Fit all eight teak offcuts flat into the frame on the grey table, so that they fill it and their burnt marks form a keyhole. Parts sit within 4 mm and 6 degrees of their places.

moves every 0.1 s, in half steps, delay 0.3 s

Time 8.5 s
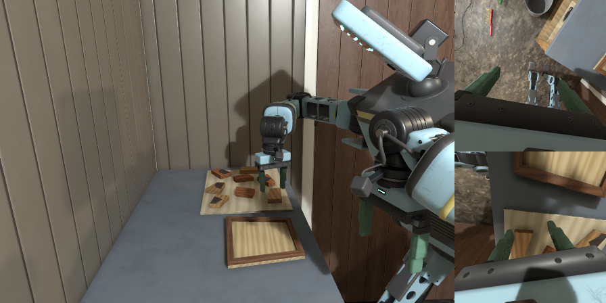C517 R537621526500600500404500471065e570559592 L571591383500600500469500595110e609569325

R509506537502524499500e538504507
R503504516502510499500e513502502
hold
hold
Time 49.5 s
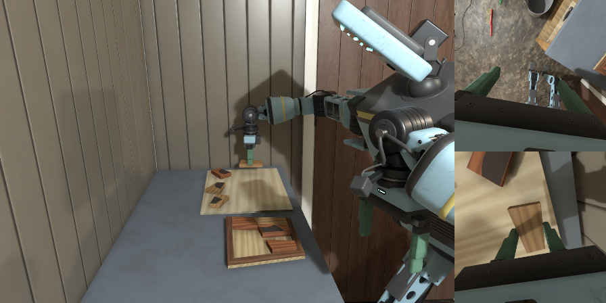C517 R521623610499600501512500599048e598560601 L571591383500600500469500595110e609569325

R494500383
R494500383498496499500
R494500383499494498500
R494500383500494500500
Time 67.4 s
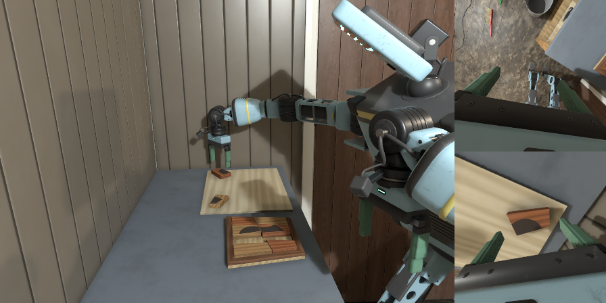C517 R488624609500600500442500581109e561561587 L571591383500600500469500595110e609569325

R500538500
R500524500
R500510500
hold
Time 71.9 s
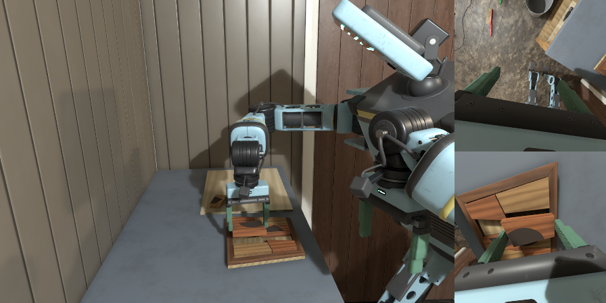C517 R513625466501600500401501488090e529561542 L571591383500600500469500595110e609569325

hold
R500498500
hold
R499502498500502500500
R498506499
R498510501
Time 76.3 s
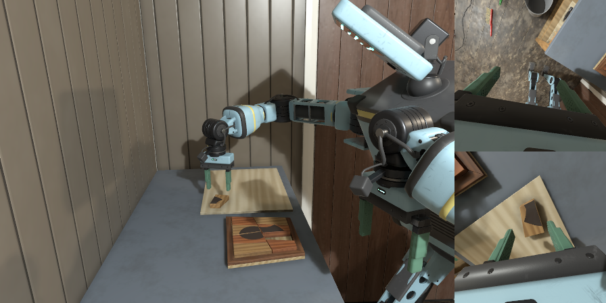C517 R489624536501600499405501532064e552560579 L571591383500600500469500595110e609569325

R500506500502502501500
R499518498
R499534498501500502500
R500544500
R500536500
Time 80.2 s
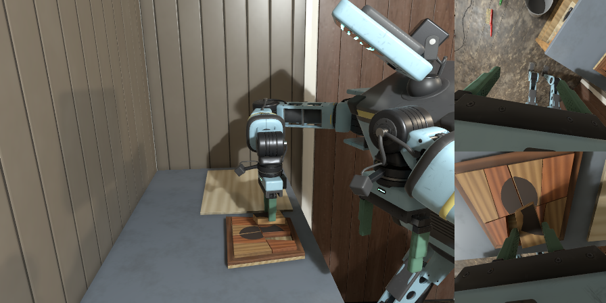C517 R531622476500600501492499600044e534559554 L571591383500600500469500595110e609569325

R503518497
hold
R500502500
hold
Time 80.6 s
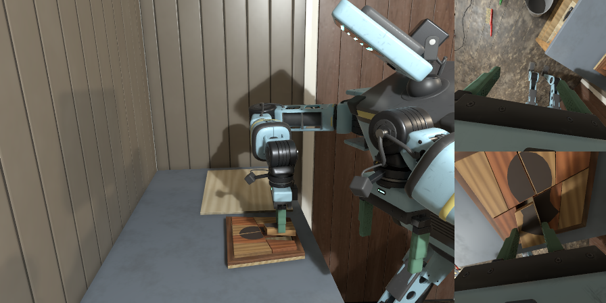C517 R536626469501600501503499600044e530562545 L571591383500600500469500595110e609569325

R500500500
hold
R498504501500502500500
R498508499
R500510500
R500510500
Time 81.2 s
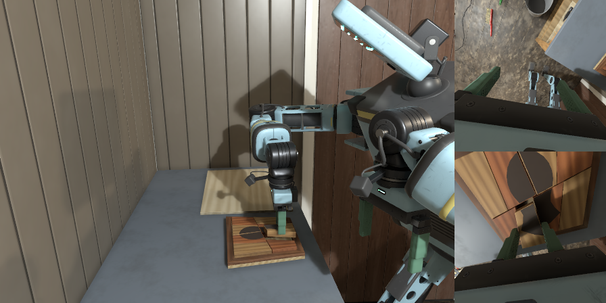C517 R536627469501600501503499600044e530563545 L571591383500600500469500595110e609569325

R496510501
R494510500
R496510501
R500510500
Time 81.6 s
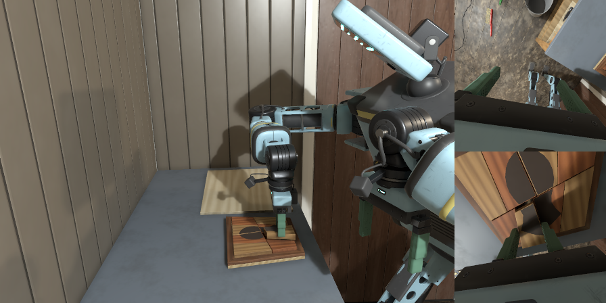C517 R536628469501600501504499600044e530564544 L571591383500600500469500595110e609569325

R500508500
R500506500
hold
hold
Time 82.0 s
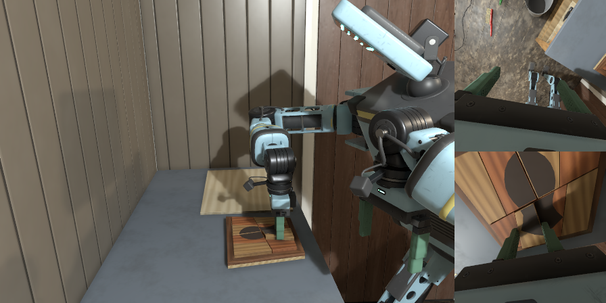C517 R535631469501600501504499600044e530565544 L571591383500600500469500595110e609569325

R500500500
hold
hold
R500500500500500500510
R500500500500500500507
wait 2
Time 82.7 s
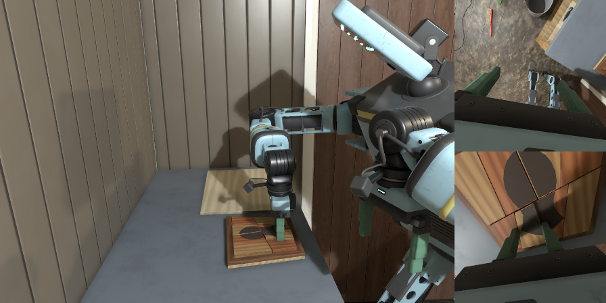C517 R535632469501600501504499600044e530565544 L571591383500600500469500595110e609569325

R500498500
R500488500
R494470502500500500508
R479446506
R458426515500500500525
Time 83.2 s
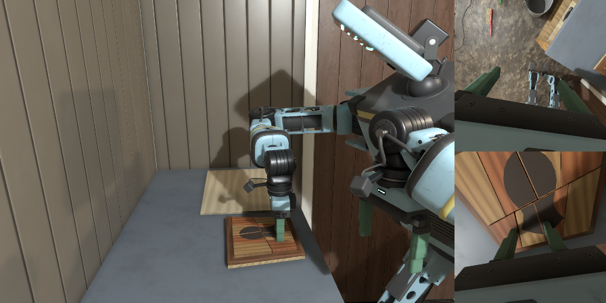C517 R535632469501600501504499600051e530565544 L571591383500600500469500595110e609569325

R440414522e508454520
R436412524500500500520e509454522
R453414516e506460513
R476426509500500500520e504470505
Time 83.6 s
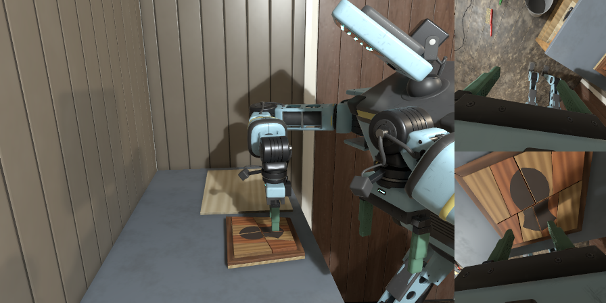C517 R530621470501600501504499600073e531560547 L571591383500600500469500595110e609569325

R490448503e502478501
R498472501e501486498
Re501490496
hold
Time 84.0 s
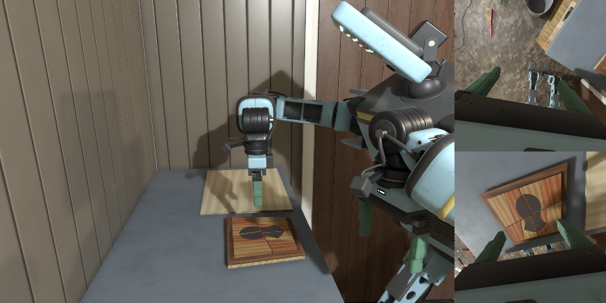C517 R520602474501600501504499600107e532551550 L571591383500600500469500595110e609570325

R500502500
hold
hold
hold
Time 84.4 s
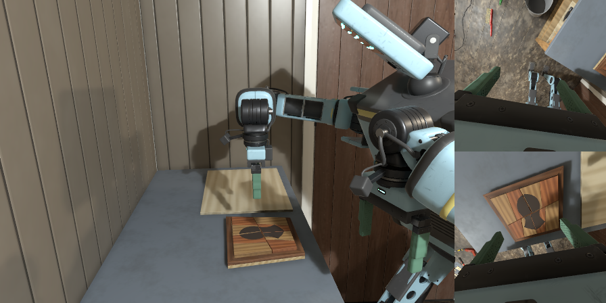C517 R519599474501600501504499600110e533549550 L571591383500600500469500595110e609569325

hold
hold
hold
hold
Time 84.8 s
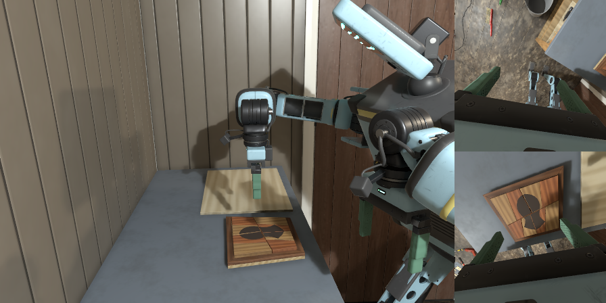C517 R519599474501600501504499600110e533549550 L571591383500600500469500595110e609569325

hold
hold
hold
hold
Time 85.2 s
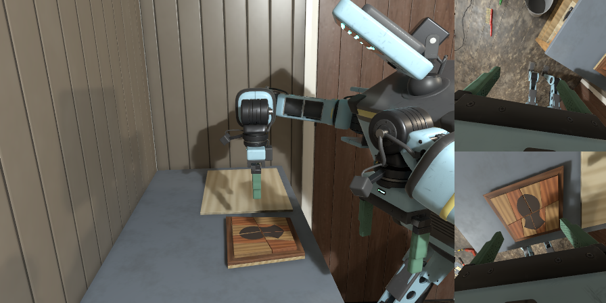C517 R519599474501600501504499600110e533549550 L571591383500600500469500595110e609569325

done
